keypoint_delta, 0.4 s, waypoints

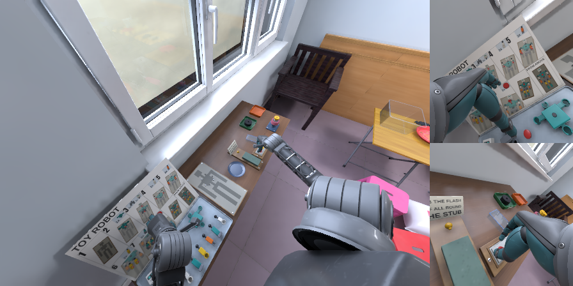R 277 754 519, 0 100 -1, 6 1 100, 12, tips 15 28 124, 16 66 125, 7 44 68, -10 40 63. L -178 634 70, 0 100 0, 82 0 -57, 96, tips 15 12 123, 21 -106 124, 4 -106 125, -13 -107 122. Base. Camera 812, 0 80 60, 100 0 0

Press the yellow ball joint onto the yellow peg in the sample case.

R415499493492500497509500503t500500500i500499500m500500505r500500503 L500499500
